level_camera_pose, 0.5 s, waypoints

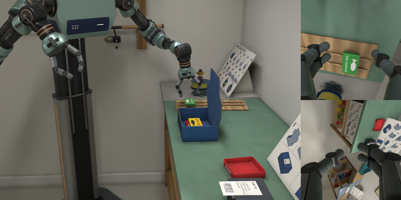R -269 277 1171, 55 82 -14, 82 -50 29, 25, tips 0 -22 146, 12 20 146, -12 20 146. L 201 552 1784, 17 98 5, -99 17 0, 77, tips 0 48 146, 12 -46 147, -12 -47 147. Base. Camera 664, -1 31 95, 100 2 0
R433569543555582486582450529025t500500500i500500500m500500500 L550638696517598505401517500077t500500500i500500500m500500500 B500500500

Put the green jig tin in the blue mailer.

L553645721512599508401511506078i500499500
